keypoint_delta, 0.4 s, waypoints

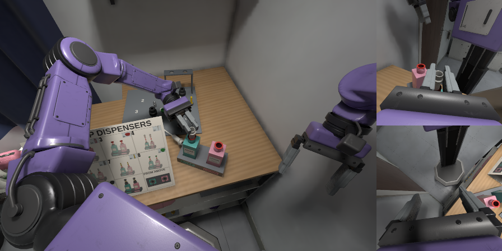R 274 388 135, -22 88 -42, -89 0 46, 94. L 12 488 343, 53 11 -84, -84 1 -54, 21. Base. Head 28 54. Camera 700, 0 81 59, 100 0 0

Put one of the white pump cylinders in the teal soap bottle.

R500500500 L500530500508500505493500495 B500500500
